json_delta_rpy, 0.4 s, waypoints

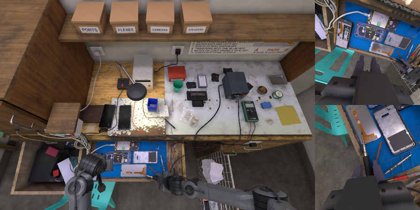R 186 -5 746, 17 45 -88, 94 -34 0, 32. L 270 240 926, 0 0 -100, 0 -100 0, 22. Base. Head -6 66. Camera 219 -6 1749, 41 -4 -91, -10 -99 0

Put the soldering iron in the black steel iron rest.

{"right": {"position": {"x": 0.9, "y": 0.7, "z": -2.1}, "rotation": {"roll": 0.0, "pitch": 0.1, "yaw": -0.2}, "grip": 0.01}, "left": {"position": {"x": 0.0, "y": 0.2, "z": -0.6}, "rotation": {"roll": -0.1, "pitch": 0.0, "yaw": 0.0}}, "base": {"forward": 0.3, "left": 0.6, "turn_left": 0.0}, "head": {"pan": 0.2, "tilt": -0.1}}
